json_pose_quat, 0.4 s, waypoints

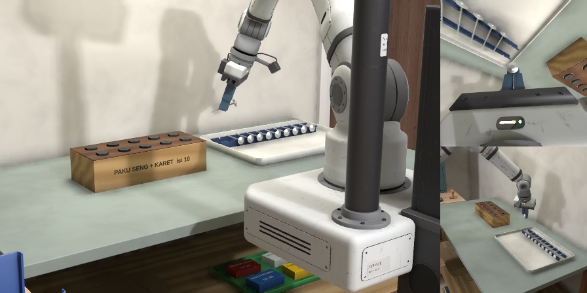R 688 -146 117, 27 21 -94, -64 77 -1, 2. Base. Camera -813 948 506, 78 -56 -26, -58 -81 0
{"arm": {"position": [0.688, -0.146, 0.117], "rotation": [0.166, -0.338, 0.925, 0.055], "gripper": 0.002}, "base": [0.000, 0.000, 0.000]}

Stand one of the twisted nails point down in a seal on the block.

{"arm": {"position": [0.676, -0.120, 0.145], "rotation": [0.052, -0.511, 0.858, 0.027], "gripper": 0.000}}
